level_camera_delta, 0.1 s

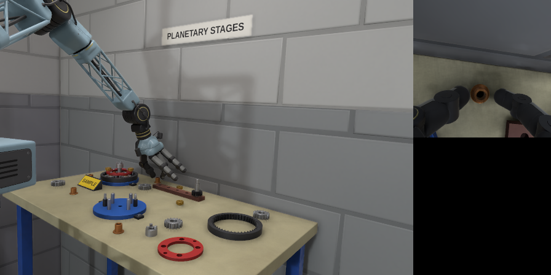R -196 308 1273, 27 92 28, 83 -8 -55, 30, tips 0 -28 176, 30 125 157, 0 25 178, -30 125 157. Base. Camera 348, 1 11 99, 100 -5 0

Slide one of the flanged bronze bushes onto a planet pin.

R500509500500500500495t500503500i500500500m500496500r500501499
